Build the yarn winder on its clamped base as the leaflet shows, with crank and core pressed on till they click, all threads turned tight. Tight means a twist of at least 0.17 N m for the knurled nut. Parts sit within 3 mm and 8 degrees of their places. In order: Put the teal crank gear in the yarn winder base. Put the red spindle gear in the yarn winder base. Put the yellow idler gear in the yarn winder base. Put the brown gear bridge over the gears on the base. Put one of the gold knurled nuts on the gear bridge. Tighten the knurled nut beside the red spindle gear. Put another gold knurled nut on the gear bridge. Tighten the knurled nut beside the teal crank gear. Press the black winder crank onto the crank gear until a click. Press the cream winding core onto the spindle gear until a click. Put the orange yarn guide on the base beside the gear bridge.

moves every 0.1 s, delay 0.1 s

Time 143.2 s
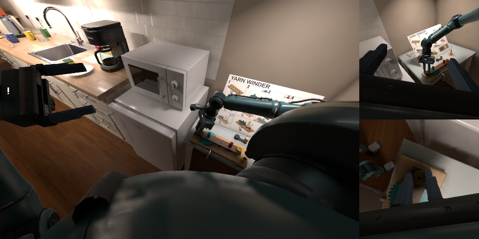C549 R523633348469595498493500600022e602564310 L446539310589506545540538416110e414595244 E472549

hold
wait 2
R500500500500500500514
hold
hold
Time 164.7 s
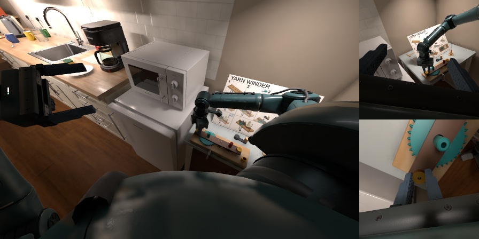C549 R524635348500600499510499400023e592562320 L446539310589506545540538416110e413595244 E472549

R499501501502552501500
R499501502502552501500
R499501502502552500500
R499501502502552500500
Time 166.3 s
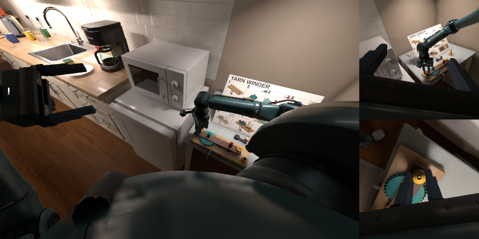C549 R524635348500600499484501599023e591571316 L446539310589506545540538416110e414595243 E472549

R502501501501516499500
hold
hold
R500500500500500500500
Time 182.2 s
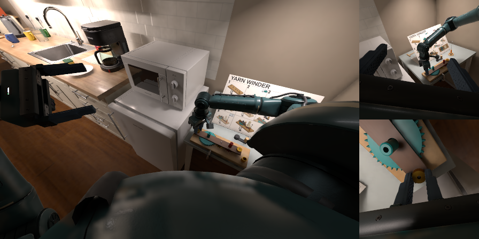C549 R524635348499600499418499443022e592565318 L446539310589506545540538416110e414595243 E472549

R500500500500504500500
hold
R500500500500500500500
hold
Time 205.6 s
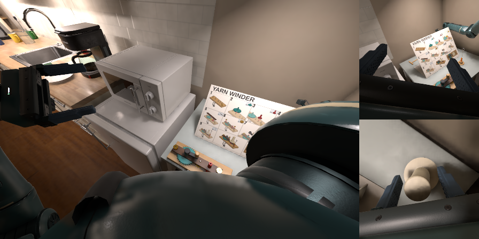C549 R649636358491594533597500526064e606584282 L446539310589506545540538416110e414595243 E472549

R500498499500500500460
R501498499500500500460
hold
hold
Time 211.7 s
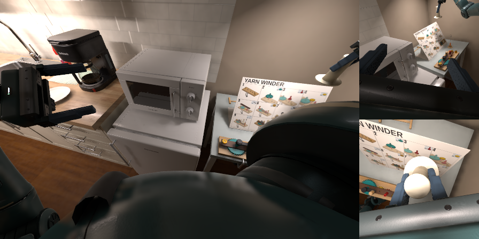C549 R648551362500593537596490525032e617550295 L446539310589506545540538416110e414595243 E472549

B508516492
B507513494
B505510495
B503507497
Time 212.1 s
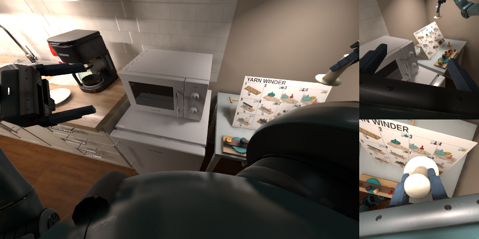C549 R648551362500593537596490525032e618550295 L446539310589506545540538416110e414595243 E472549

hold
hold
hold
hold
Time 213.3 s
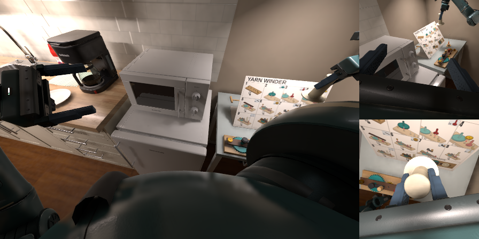C549 R638567353500593536597492523032e618566281 L446539310589506545540538416110e414595243 E472549

R475542475500501503500e493523457
R474543476500501503500e487527463
R474542476499501502500
R475541477499501502500
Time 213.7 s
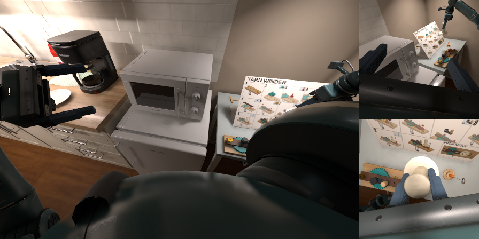C549 R627586342497593535598495521032e615577262 L446539310589506545540538416110e414596243 E472549

R475541477499501502500
R475541477499501502500
R476539478499501502500
R481530482499501502500e481512475
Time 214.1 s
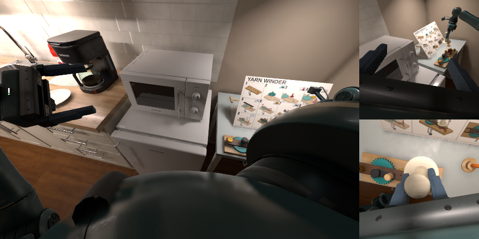C549 R616604332495594534598498519032e605588248 L446539310589506545540538416110e414595243 E472549

R487520488e488506483
R494510494
hold
R500500500
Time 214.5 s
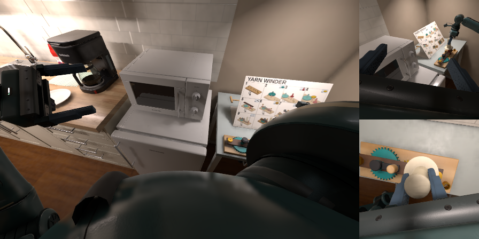C549 R610613326494594534598500518032e599592241 L446539310589506545540538416110e414595243 E472549

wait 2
R500502500
R500505499
R500506499
R500506499
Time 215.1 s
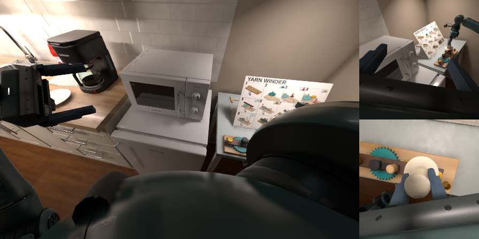C549 R610614326494594533598500518032e598592240 L446539310589506545540538416110e414595243 E472549

R500505500
R501505500
R500506500
R500506500
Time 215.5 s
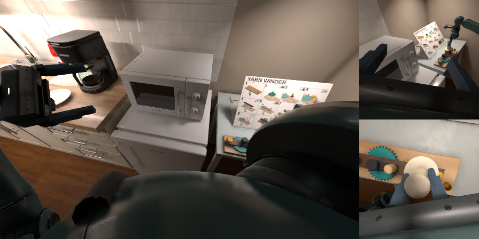C549 R611617326494594533598500518032e598592240 L446539310589506545540538416110e414595243 E472549

R500506500
R500506499
R500505500
R500505500
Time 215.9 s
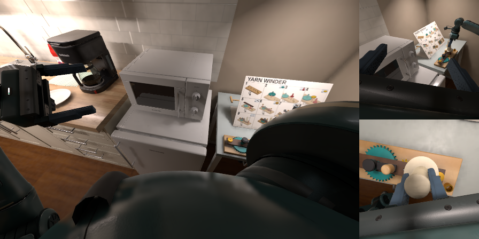C549 R611619326494594533598500518032e596593239 L446539310589506545540538416110e414595243 E472549

R500500500
hold
hold
hold
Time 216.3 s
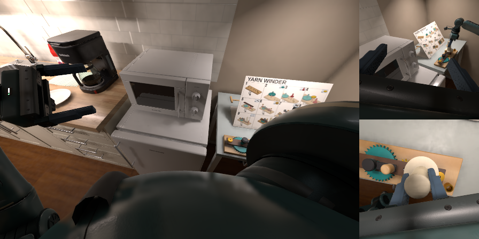C549 R610619326494594533598500518032e596593239 L446539310589506545540538416110e414595243 E472549

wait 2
R500501500
R500503500
R500506500
R500508500
R500511500
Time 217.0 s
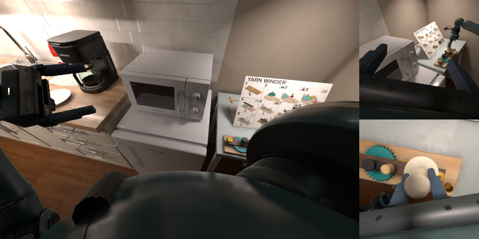C549 R611620326494594534598499518032e596593239 L446539310589506545540538416110e414595244 E472549

R501513500
R500515500
R500517501
R501502501
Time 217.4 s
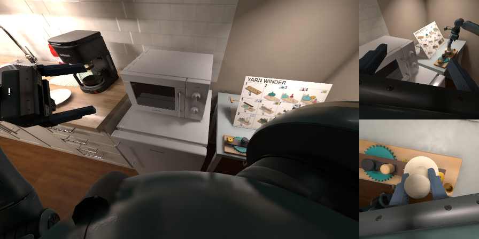C549 R611620326495594534598499518032e597593239 L446539310589506545540538417110e414596244 E472549

hold
hold
hold
hold
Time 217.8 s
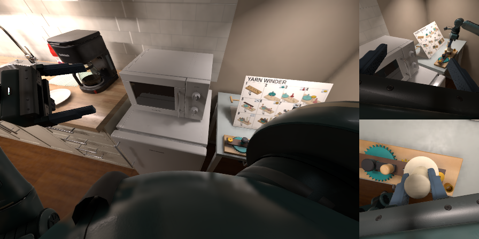C549 R611620326494594533598500518032e596593239 L446539310589506545540538416110e414595244 E472549

hold
R500499500
R500496500
hold
hold
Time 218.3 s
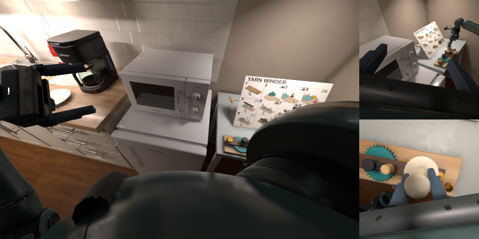C549 R611619326494594533598500518032e596593239 L446539310589506545540538416110e414595243 E472549

hold
R500501500
R500504500500500500524
R500504500
hold
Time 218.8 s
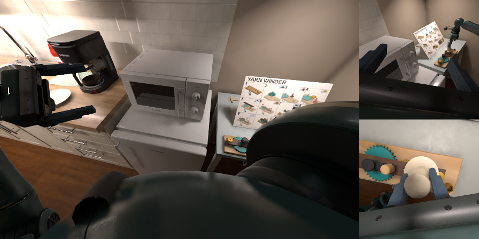C549 R611620326494594533598500518041e596593239 L446539310589506545540538416110e414595243 E472549

hold
hold
hold
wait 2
R500490500
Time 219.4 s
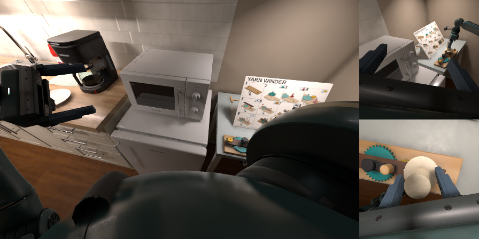C549 R611620326494594533598500518056e596594239 L446539310589506545540538416110e414595243 E472549

R500478500
R500468500
R502464500501501500490e514490509
R508465500502503500500e513490507
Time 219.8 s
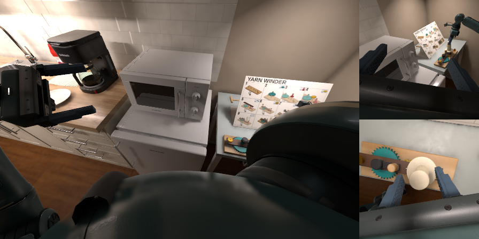C549 R611610326494594534598500518056e598592241 L446539310589506545540538416110e414595243 E472549

R516471498504506500500
R527484496506510500500
R535496495508513499500
R538501495509514499500
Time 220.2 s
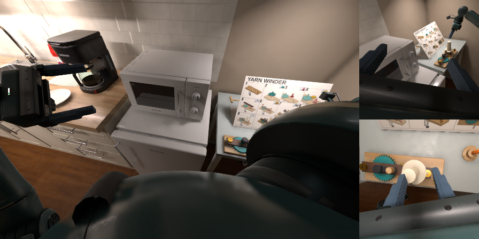C549 R620600325499591541600499507046e601590243 L446539310589506545540538416110e414595243 E472549

R538501494509515498500
R538501494509515498500
R539501496510514498500
R541506499510514499500e494505501
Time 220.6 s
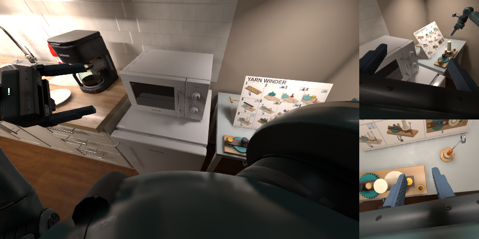C549 R636600322510585552599497484046e597593240 L446539310589506545540538416110e414595243 E472549

R542512504509514499500
R539520511507513499500
R536526519506510498500
R528531525504506498500
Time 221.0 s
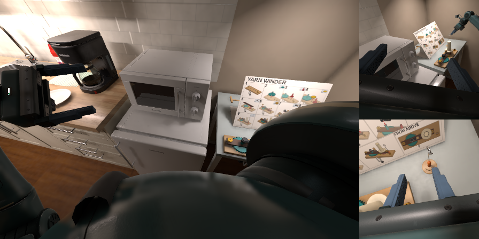C549 R654606325522578559594500465046e595596243 L446539310589506545540538416110e414596243 E472549

R521532526502504499500
R513525522
R507517515
R502508508
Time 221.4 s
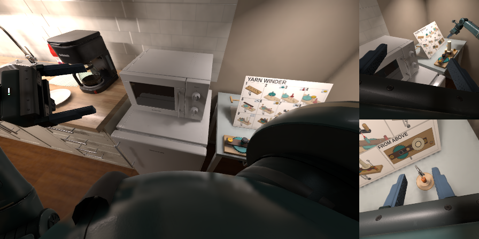C549 R662618335526576560592500460046e595598252 L446539310589506545540538416110e414595243 E472549

hold
hold
hold
R501509500500504500500
R502520499500507500500
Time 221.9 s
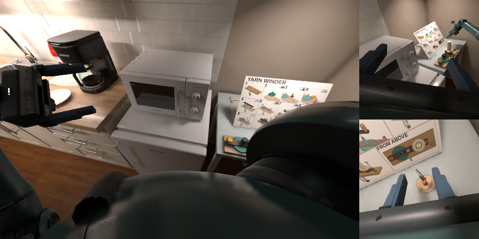C549 R663619336526575560592500460046e595598254 L446539310589506545540538416110e414596243 E472549

R501530499500508500500e478516515
R501533500500507500500e473518522
R499530500500504500500e480512516
R500521500
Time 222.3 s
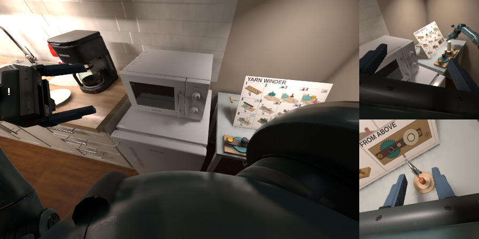C549 R663631336532575557587500451046e587603259 L446539310589506545540538416110e414595243 E472549

R500512499500501500500
hold
hold
hold
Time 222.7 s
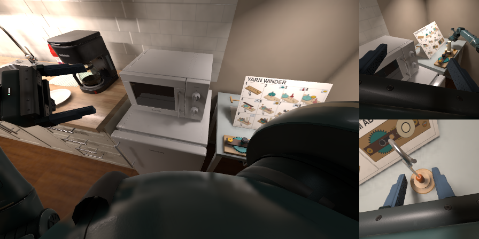C549 R663637336533575557586500449046e585605261 L446539310589506545540538416110e414596243 E472549

R501499499500500500460
R501499499500500500460
R501500499500500500460
R501500500500500500464
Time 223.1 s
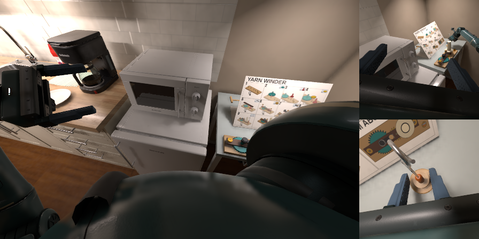C549 R664636335533575557586500449032e585605261 L446539310589506545540538416110e414596243 E472549

hold
hold
hold
hold
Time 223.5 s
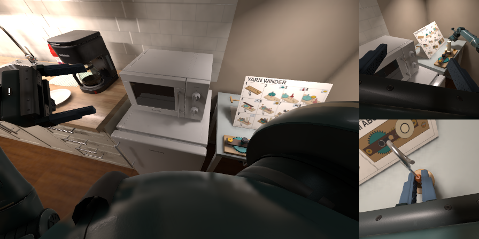C549 R664636335533575557586500449010e585605261 L446539310589506545540538416110e414596243 E472549

R500489500
R500477500
R499467500500498500500e503499506
R496464498500496500500e503499507
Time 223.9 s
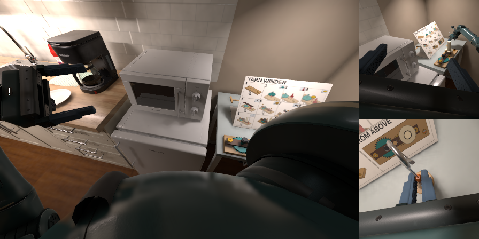C549 R664630335533575557586500449010e586604261 L446539310589506545540538416110e414596243 E472549

R491476495500491500500
R486490493500486500500
R484500492500483501500
R483502491500482501500
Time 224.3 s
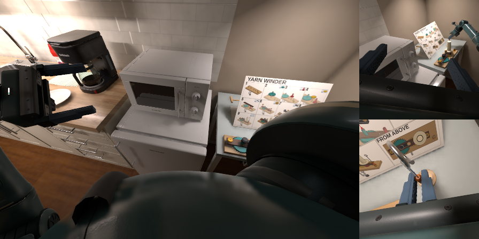C549 R659621333524575561593500464010e587604260 L446539310589506545540538416110e414595243 E472549

R482503490500482500500
R482502491500482500500
R483502491500483501500e506494482
R483502490500483501500e507493482
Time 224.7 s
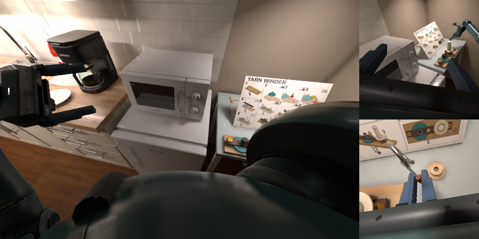C549 R652622329507575565600499490010e588603254 L446539310589506545540538416110e414595243 E472549

R482503490500482500500
R483502490501482500500
R483502490500482501500
R483502489500483501500
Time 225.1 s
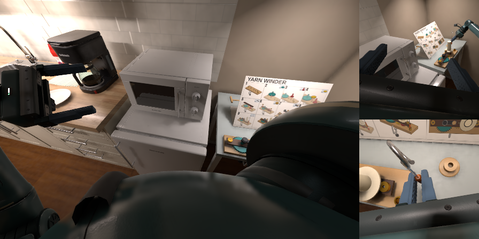C549 R644623325490575565599499517010e590600248 L446539310589506545540538416110e414595243 E472549

R483502490500483500500
R483502489500482500500
R483501489500482500500
R483501489500483501500
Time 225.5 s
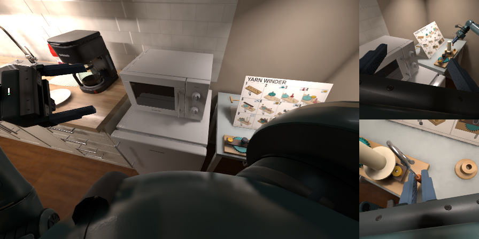C549 R637624320473575560591499542010e591599245 L446539310589506545540538416110e414595243 E472549

R483502489500483501500
R485502489500484500500
R488501492500487500500e505494494
R492501495500492500500e505494493
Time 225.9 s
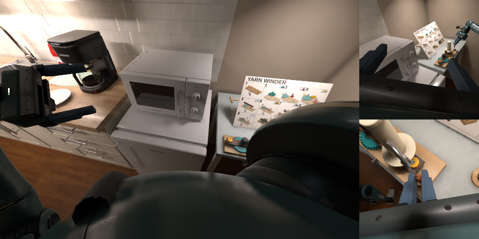C549 R630625315459575551578499563010e593597242 L446539310589506545540538416110e414596243 E472549

R497500497500496500500
R499500499
hold
hold
R500501500501499502500e503497499
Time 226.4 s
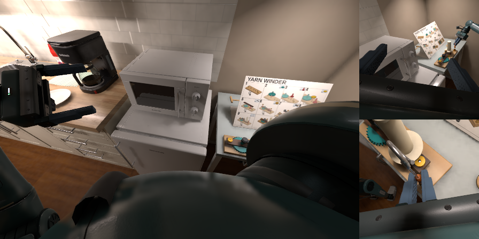C549 R628625314456576549574499567010e595595241 L446539310589506545540538416110e414595243 E472549

R500502500502496505500e509492499
R501503500503494507500
R501503501504493507500e512491505
R500504501503495506500
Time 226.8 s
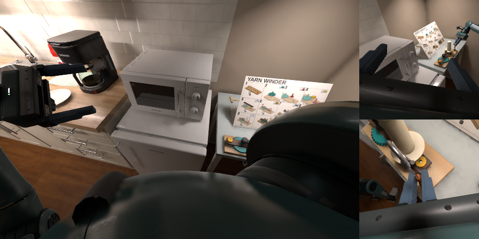C549 R628626314449571548571502571010e598593241 L446539310589506545540538416110e414596243 E472549

R500505500e506495500
R500505500e503497498
R500505500e501498498
R500506500e500499499 L500500500
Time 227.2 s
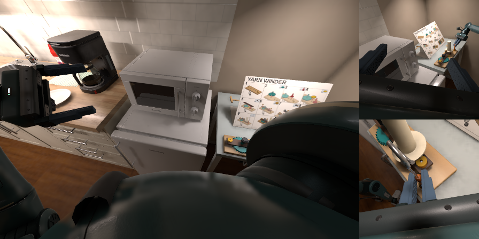C549 R628628315443567548567504574010e601590242 L446539310589506545540538416110e414596243 E472549

R500506499
R500500500500500500500
hold
hold
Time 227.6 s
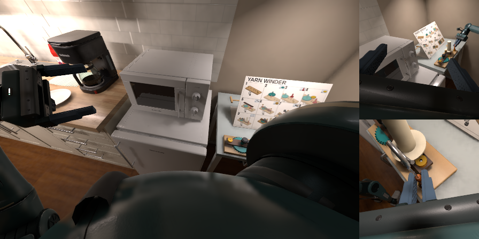C549 R628629315443567548567504574010e601590242 L446539310589506545540538416110e414596243 E472549

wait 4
R500501500
R500502500
R500504500
hold
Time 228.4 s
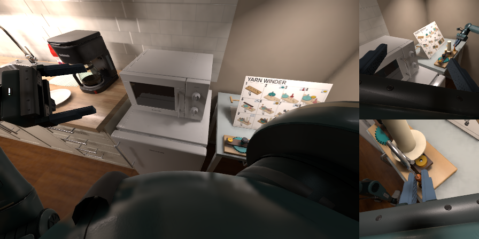C549 R628629315443567548567504574010e601590242 L446539310589506545540538416110e414596243 E472549

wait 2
R500503500
hold
R500504501
hold
R501503500
R501504499
hold
R500503499
R499504499
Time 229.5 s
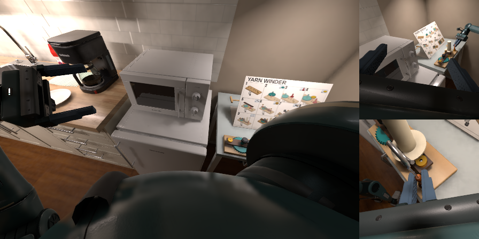C549 R629629315443566548567504574010e601590242 L446539310589506545540538416110e414596243 E472549

hold
hold
R498504499
R498504500
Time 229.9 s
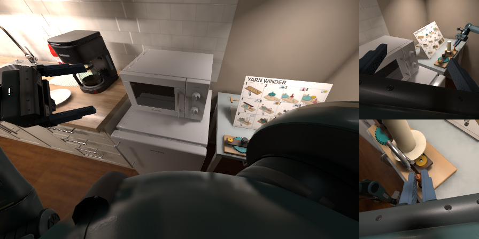C549 R628629315443566549567503574010e601590242 L446539310589506545540538416110e414596243 E472549

R498504501
hold
R499504502499500500500
hold
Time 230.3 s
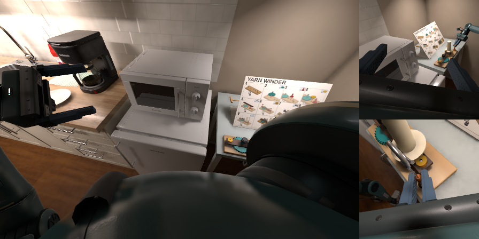C549 R628629315443567548567503574010e601590242 L446539310589506545540538416110e414596243 E472549

R500503502
R501503502
R501504502
R502504501
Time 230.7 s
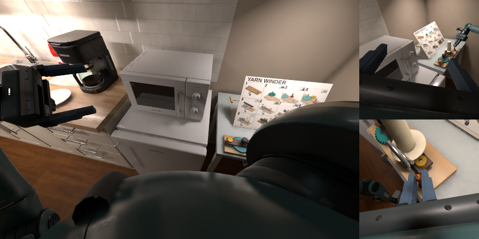C549 R628629315443567548567504574010e601590242 L446539310589506545540538416110e414596243 E472549

R502503501
R502503500
R502503499
R501504498
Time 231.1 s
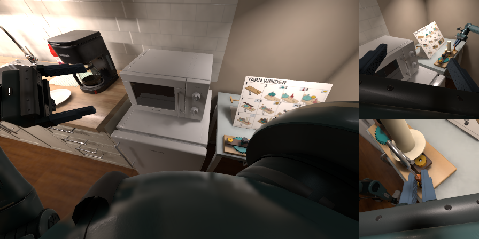C549 R629629315443567548567504574010e601590242 L446539310589506545540538416110e414596243 E472549

R500504497
R499503497
R499504496
R498504496
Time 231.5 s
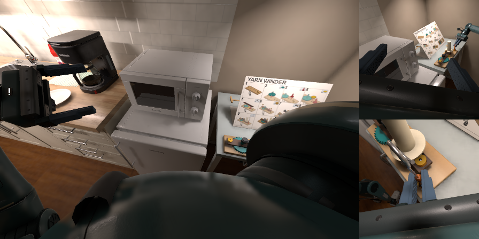C549 R629629314444567549567503574010e601590241 L446539310589506545540538416110e414596243 E472549

R498502500
R499503501499500501500
R499503501499501501500
R498503501
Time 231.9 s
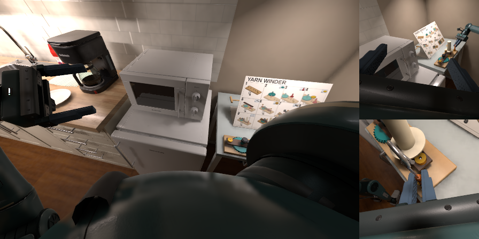C549 R629629314444567549568503573010e601590241 L446539310589506545540538416110e414596243 E472549

R499503500
R499504500500500500500
R499504500
R499502501500500500500
